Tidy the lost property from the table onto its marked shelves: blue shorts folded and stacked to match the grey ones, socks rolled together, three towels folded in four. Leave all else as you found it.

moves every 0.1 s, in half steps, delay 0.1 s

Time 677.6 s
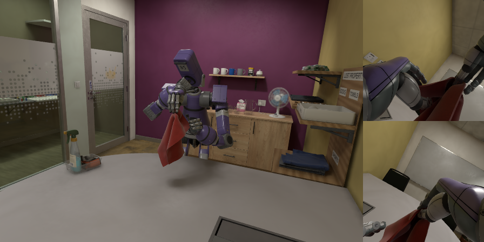C513 R495549516493586449467450420000t514540625i521551626m504551627r487547621e457565595 L509567521437493422428542555035t515478624i521428625m504428625r488427621e578615606

hold
hold
hold
hold
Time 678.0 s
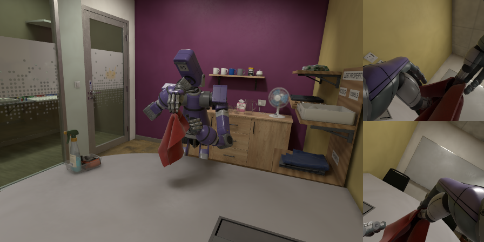C513 R495549516493586449467450420000t514540625i521551626m504551627r487547621e457565595 L509567521437493422428542555035t515478624i521428625m504428625r488427621e578615606

hold
hold
hold
hold
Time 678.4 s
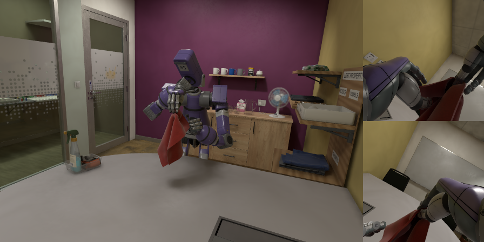C513 R495549516493586449467450420000t514540625i521551626m504551627r487547621e457565595 L509567521437493422428542555035t515478624i521428625m504428625r488427621e578615606

hold
hold
hold
hold
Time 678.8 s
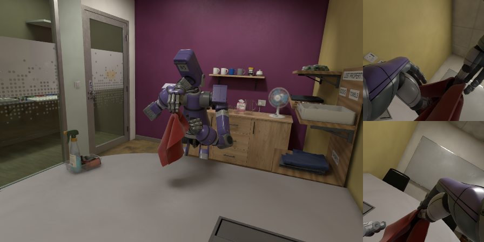C513 R495549516493586449467450420000t514540625i521551626m504551627r487547621e457565595 L509567521437493422428542555035t515478624i521428625m504428625r488427621e578615606

hold
hold
hold
hold
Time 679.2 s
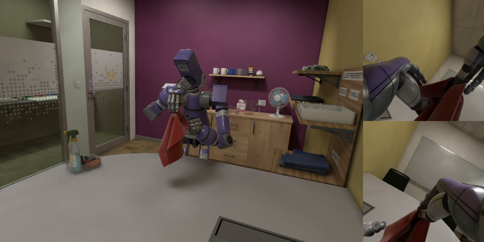C513 R495549516493586449467450420000t514540625i521551626m504551627r487547621e457565595 L509567521437493422428542555035t515478624i521428625m504428625r488427621e578615606

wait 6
Lt500498500i500502500m500503500r500503500
Lt500495500i500504500m500505500r500505500
Li500504500
Lt500496500i500505500m500505500r500505500
